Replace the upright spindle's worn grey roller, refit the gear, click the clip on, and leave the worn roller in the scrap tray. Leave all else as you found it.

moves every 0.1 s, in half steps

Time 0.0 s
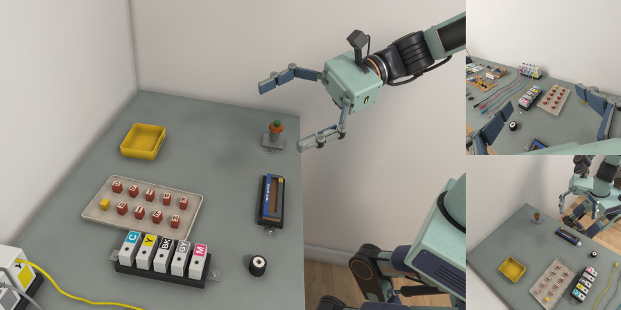C539 R525575373414538467457478587138e648494366

hold
B495498500
B483493500
B469487500
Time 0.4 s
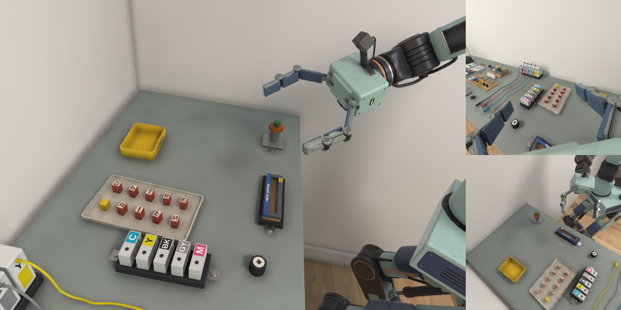C539 R527575372414538467457478587138e651494365

B459483500
B458483500
B463486499
B477491499
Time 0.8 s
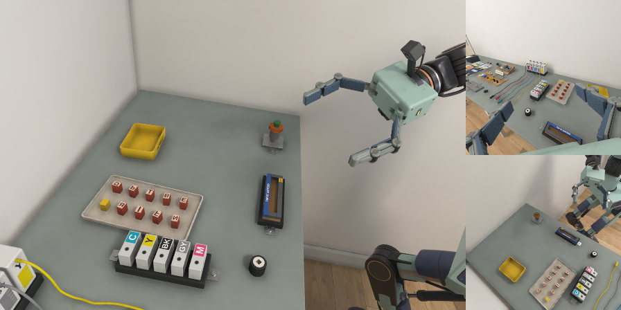C539 R547575366413538467457477587138e668494359

hold
hold
hold
hold
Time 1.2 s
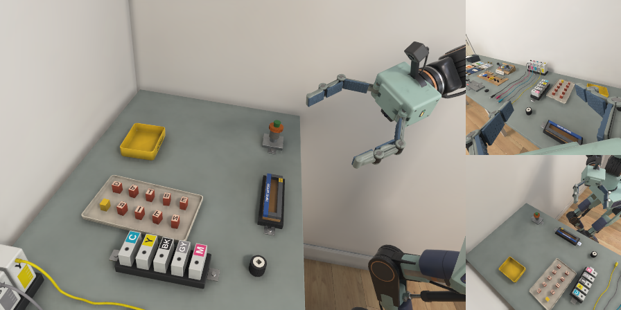C539 R547575366413538467457478587138e670494359

hold
hold
R497502509499504498460
R493506523497510499460
R487510544495518497460
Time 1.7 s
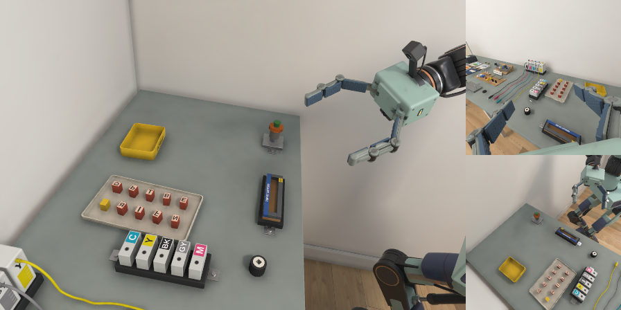C539 R546575368413538470460479589129e669494359

R482512562494526495460
R481514573494532494460
R485518578491534492470
R489520579491534492500
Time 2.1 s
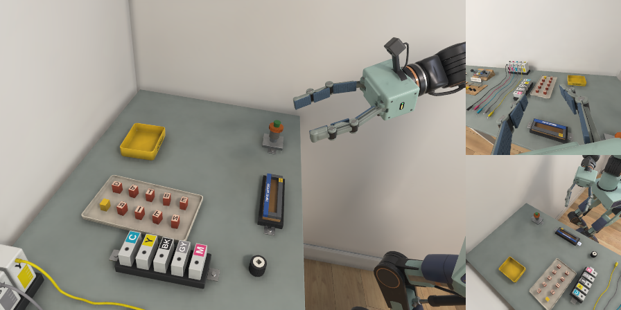C539 R542579383410541487479485597073e665494360

R494520581492536494500
R498520580492534494500
R502522581494534494500
R506524580494536494500
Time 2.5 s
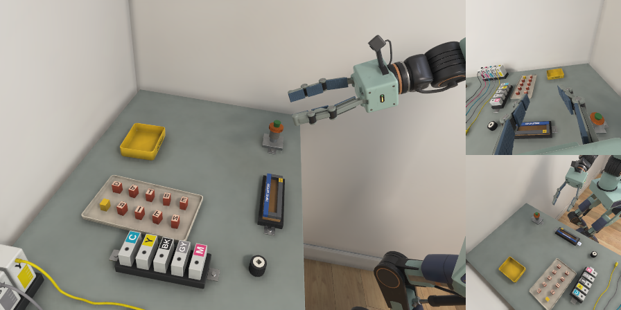C539 R541583401411545508504492600072e661494361

R511524574491536492500
R515524575491534492500
R519524574494534494500
R525524572494534494500
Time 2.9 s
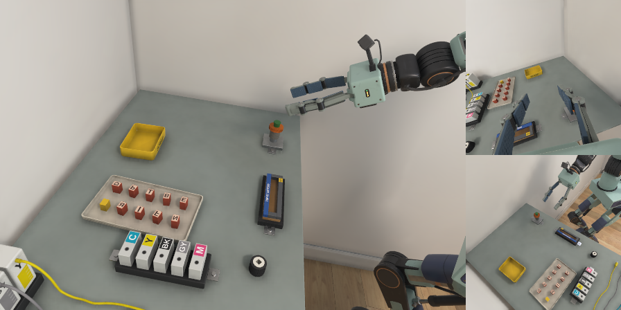C539 R544589418418551527530497595072e656494363

R525524566494534494500
R519520548494526495500
R514516531497516497500
R510512524497512497500
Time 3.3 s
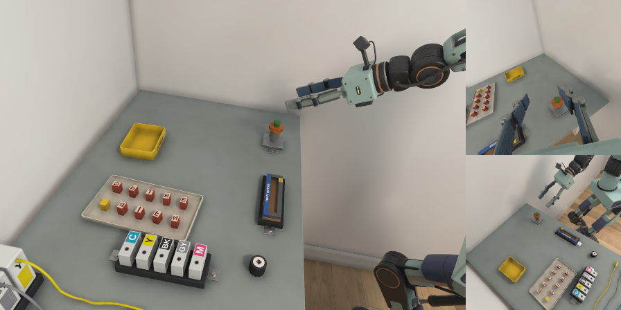C539 R549593429427555540547499588072e653495364

R509514522497512497500e480502496
R505522523497510499500e465506490
R495536523497510499500e438512488
R487546525499508498500e424516490
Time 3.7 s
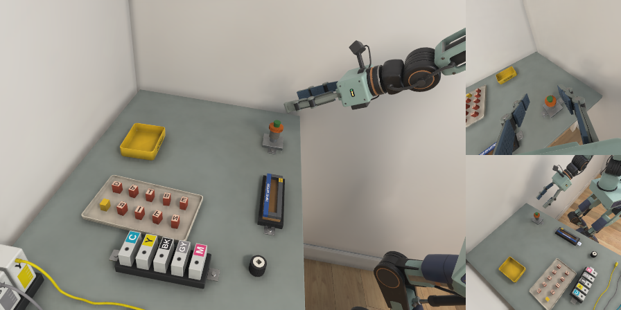C539 R549599434431558544554500584072e645496362

R486538517e437516493
R490524507
R495512504
R496506501
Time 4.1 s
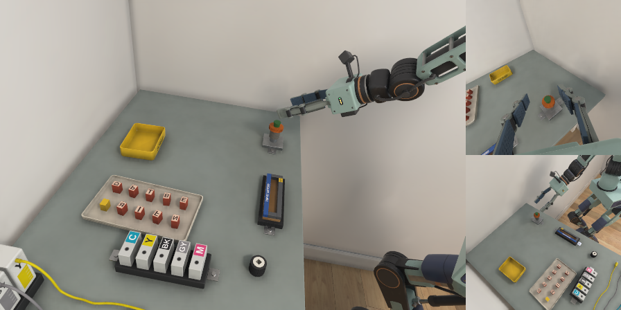C539 R547605436432558545555500583072e635499362

hold
R500500500
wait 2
R494514506501500502474e470510491
R487530512e441524485
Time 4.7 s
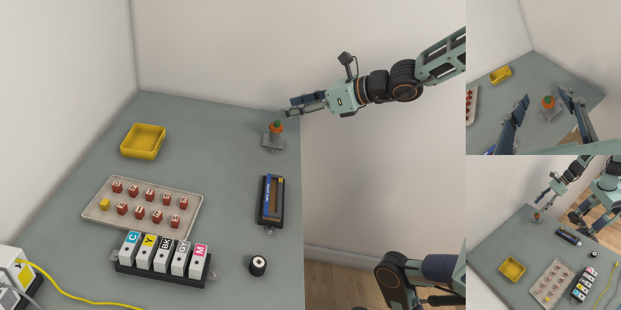C539 R547606437432557545555500583070e632500361

R479546515503502501500e417536484
R479552519503502503500e410544488
R485546513e434538496
R495532506e464524499
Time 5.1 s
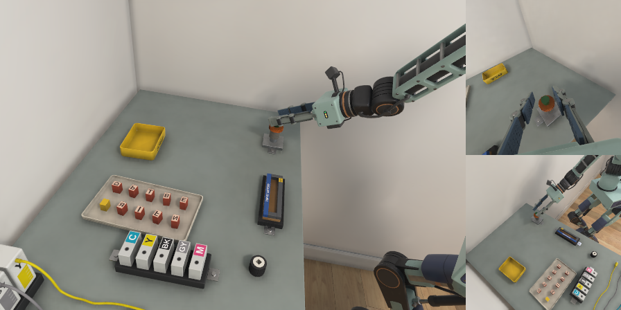C539 R542617440431556546556500583046e616508359

R502512499e485510498
hold
R500500500
R500500500500500500460
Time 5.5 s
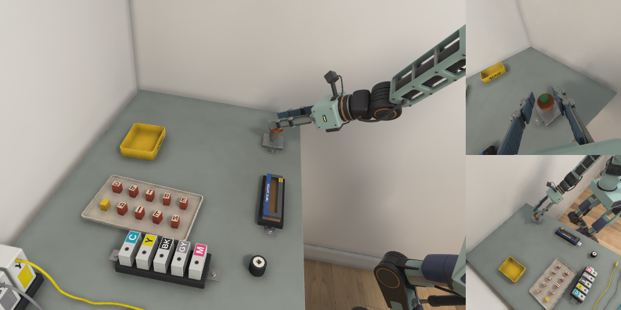C539 R543618440431556547556500583046e614509358

R500500500500500500460
R500500500500500500460
R500500500500500500460
hold
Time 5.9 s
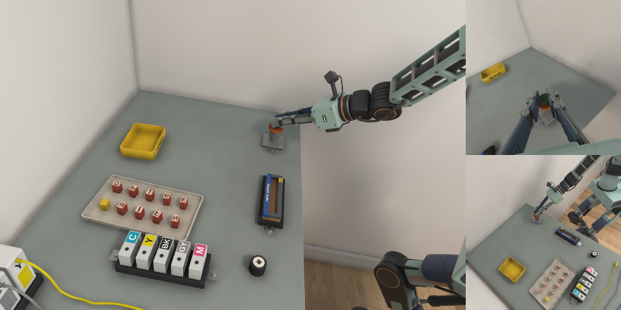C539 R543618440431556546556500583020e614509358

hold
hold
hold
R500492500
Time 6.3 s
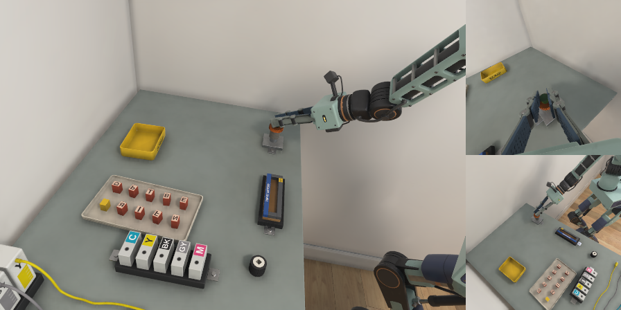C539 R543618440431556547556500583019e613509358

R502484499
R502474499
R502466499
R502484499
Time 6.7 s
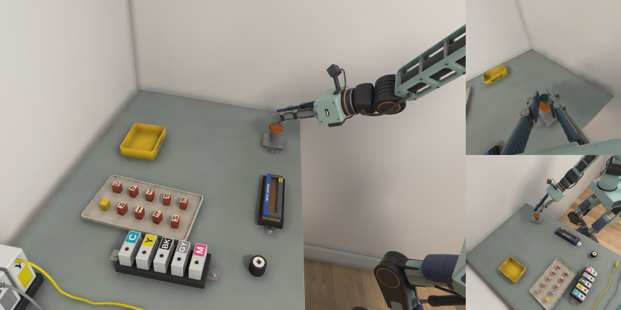C539 R543614440431556547556500583020e618507358

hold
hold
hold
R500500500
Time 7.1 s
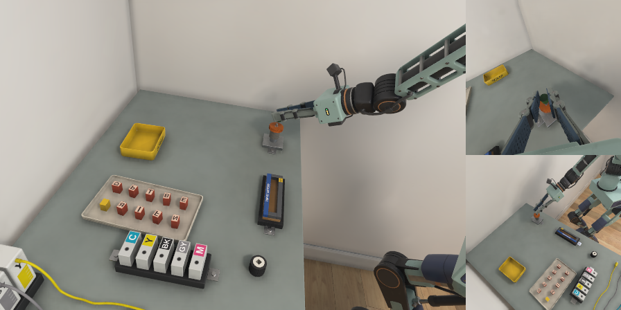C539 R543614440431556547556500583019e618506358

R497498499
R487490498500502500500e500500487
R472484498500504500500e489506472
R446494496499508498500e457528451
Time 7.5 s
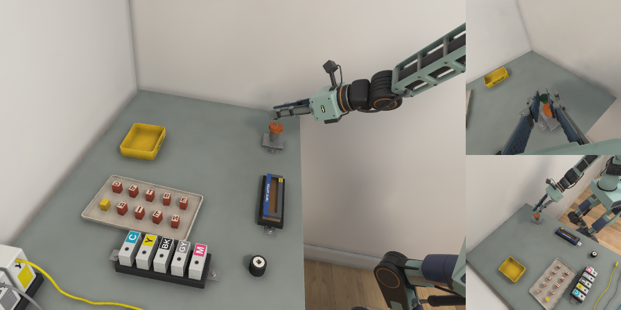C539 R539611440432556548558500582019e618507356

R422512493500514500500e427556433
R410528493503516501500e411580425
R412538492503514501500e412594427
R422554493501512502500e417602436
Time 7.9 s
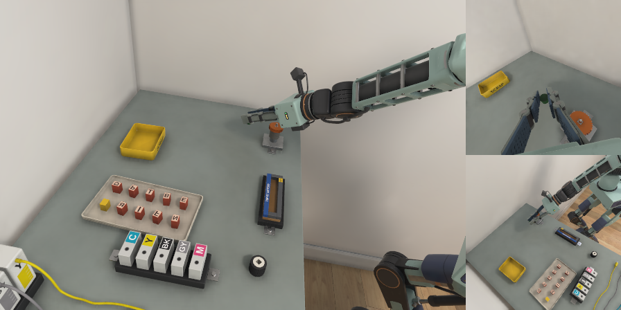C539 R520618438438556555566500575019e601522342

R437566494501510502500e426606446
R461564497501506502500e444596457
R480556498500504500500e463578468
R494542500e476554478
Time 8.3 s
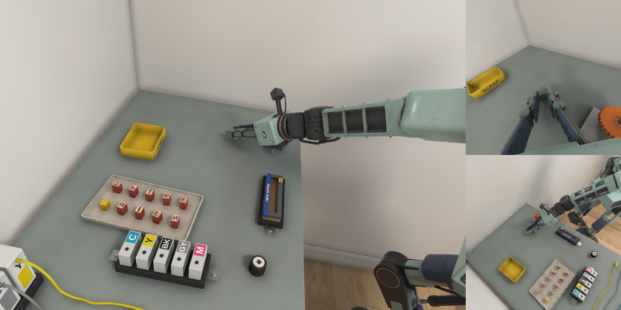C539 R513631438441556558570500572019e589542332

R497528499e485536486
R502516499e491524490
R502508499e496516493
hold
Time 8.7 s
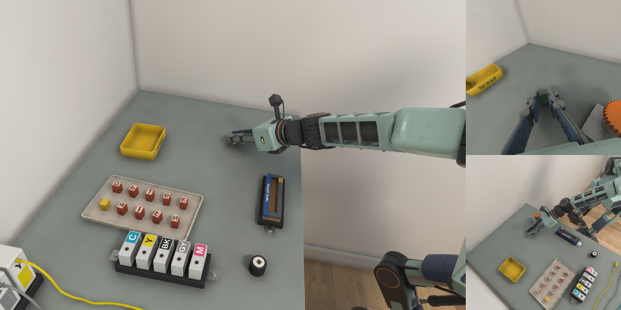C539 R513634437440556558570500572019e587548330

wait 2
R500504500
R500506500
R500500500
hold
